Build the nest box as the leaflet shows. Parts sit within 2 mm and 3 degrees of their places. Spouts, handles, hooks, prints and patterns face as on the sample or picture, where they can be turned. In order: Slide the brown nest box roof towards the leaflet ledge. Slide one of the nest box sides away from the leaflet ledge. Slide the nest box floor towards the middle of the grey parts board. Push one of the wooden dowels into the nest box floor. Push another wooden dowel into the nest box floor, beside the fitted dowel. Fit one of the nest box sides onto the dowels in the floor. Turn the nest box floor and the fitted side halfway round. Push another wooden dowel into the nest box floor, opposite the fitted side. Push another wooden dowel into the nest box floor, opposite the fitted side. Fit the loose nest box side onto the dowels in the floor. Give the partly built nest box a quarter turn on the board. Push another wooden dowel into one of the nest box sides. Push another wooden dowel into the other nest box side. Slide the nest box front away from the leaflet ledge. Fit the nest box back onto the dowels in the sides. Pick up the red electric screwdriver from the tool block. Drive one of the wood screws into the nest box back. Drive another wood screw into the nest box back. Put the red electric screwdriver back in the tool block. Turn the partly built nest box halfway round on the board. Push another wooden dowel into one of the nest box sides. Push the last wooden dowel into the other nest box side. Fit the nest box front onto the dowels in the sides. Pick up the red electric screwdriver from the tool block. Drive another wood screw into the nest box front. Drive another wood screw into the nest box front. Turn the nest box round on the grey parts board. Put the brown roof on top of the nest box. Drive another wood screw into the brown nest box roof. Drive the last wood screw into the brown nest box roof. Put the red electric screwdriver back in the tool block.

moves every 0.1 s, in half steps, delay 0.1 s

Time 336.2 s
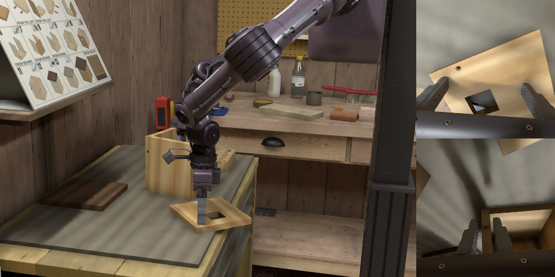C514 R484627679475588460585500448022e561534737 L503637591500600500499500600110e527527532

hold
hold
R514496502499500501540 L507504495
R534490509499500501540 L505492494
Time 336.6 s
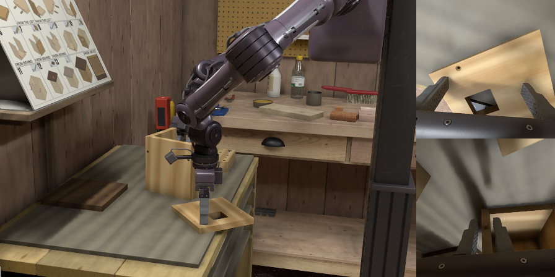C514 R484627679475588460585500448022e561534737 L503637591500600500499500600110e527527532

R559484521499500501540 L508470494503500500500
R579476526497500503540 L508450497509498502460
R591476528496500502540 L514452491520498505460
R585478528496500502540 L521464486533496508460
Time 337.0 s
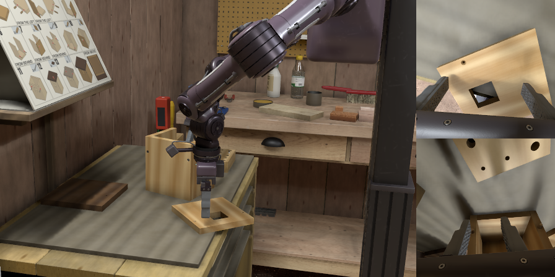C514 R500623684474587458585500448059e576531749 L505629589499600507498493600110e532521525

R565484521496500502540 L526478480543494509500
R540488512499500501539 L529486477549494509460
R517494505 L530488476553494507462
R504500501 L530490476553494507500
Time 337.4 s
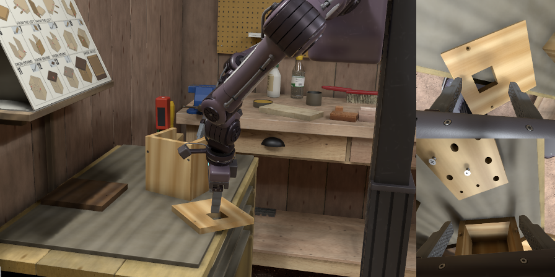C514 R510620687473586457585501448110e585528754 L511625585492591541495459591056e546509512

L530494479553494507500
L536496481554492506500
L537500482553492504500
L535506485553492504500
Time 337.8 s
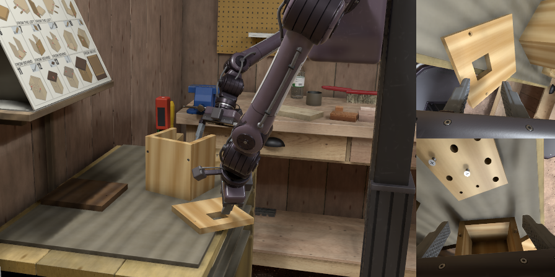C514 R509620687473586457585501448110e585528754 L518625580486568572493427567046e551506510

L533514490553490504500
L534520493550488504500e502594528
L530526497548484506500
L526528501547482507500
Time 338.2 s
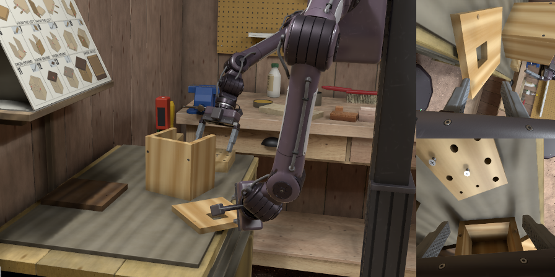C514 R509620687473586457585501448110e585527754 L524629578477535591491406534046e553526515

L527528500537482509500
L524524497527482508500
L515522498522482509500
L514526496519482509500
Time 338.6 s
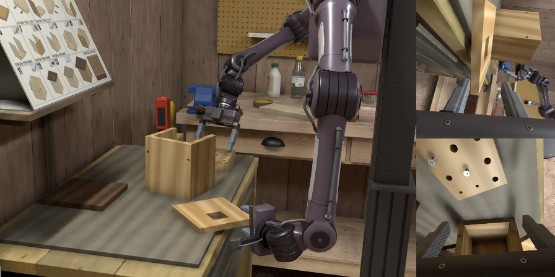C514 R510620687473586457585501448110e585528754 L529634578466514593493401512046e567545525

L513528501516480509500
L509522508515482508500e536544567
L497510516510490507500e512520532
L492502515503496503500e500504508
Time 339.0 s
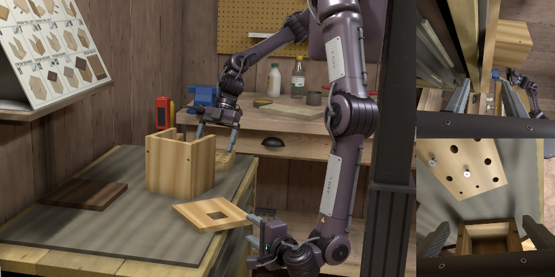C514 R510620687473586457585501448110e585528754 L532640579454500589499400499046e581560544

Le497500500
L499500501
hold
hold
hold
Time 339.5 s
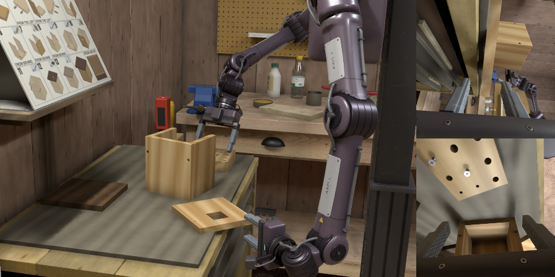C514 R509620687473586457585501448110e585528754 L531640580453500588499400499046e581560544

hold
L501500499
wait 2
L497498506
L494498513500500503500e497496492
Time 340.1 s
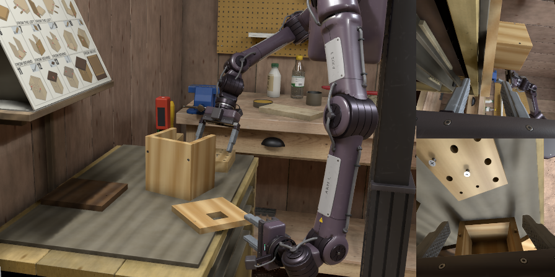C514 R509620687473586457585501448110e585528754 L530640580453500588499400500046e580560544

L488498522e495492488
L486496530e492494490
L483496531
L486498528499500501500
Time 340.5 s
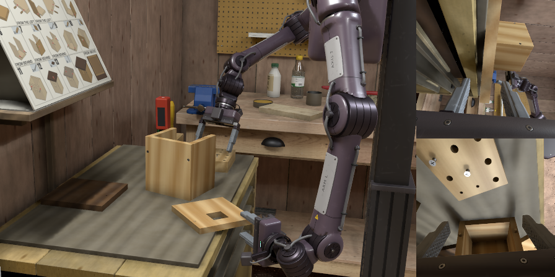C514 R509620687473586457585501448110e585528754 L528639584453499588500400499046e579559542

L491498519
L498498511500500500460
L499500504500500500460
L501500501500500500460
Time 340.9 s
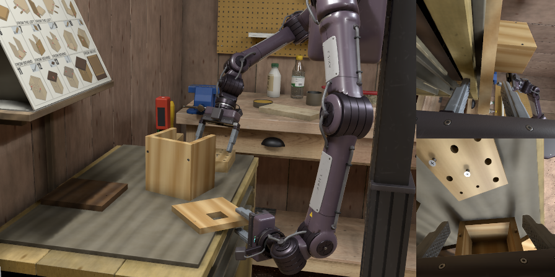C514 R509620687473586457585501448110e585528754 L525639589453499588501400500046e578559542

hold
hold
L501500499500500500465
hold
